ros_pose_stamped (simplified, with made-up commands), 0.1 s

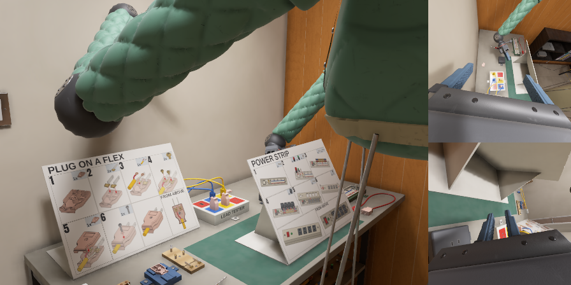R 464 -571 121, -25 87 -41, 9 45 89, 24. L 730 -334 528, -39 -68 -62, -88 48 2, 110. Base. Camera 74 627 517, 46 -86 -21, -88 -47 0
right_pose: {position: {x: 0.4638, y: -0.5712, z: 0.1208}, orientation: {x: 0.028, y: -0.840, z: -0.524, w: 0.134}}
right_gripper: {position: 0.0240}
left_pose: {position: {x: 0.7300, y: -0.3342, z: 0.5279}, orientation: {x: 0.464, y: -0.772, z: 0.213, w: 0.378}}
left_gripper: {position: 0.1100}
base: {forward: 0.0000, left: 0.0000, turn_left: 0.000}

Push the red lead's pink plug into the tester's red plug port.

right_pose: {position: {x: 0.4513, y: -0.5815, z: 0.1242}, orientation: {x: -0.079, y: -0.829, z: -0.532, w: 0.151}}
left_pose: {position: {x: 0.7293, y: -0.3342, z: 0.5283}, orientation: {x: 0.464, y: -0.772, z: 0.213, w: 0.378}}
base: {forward: 0.0000, left: 0.0001, turn_left: 0.000}
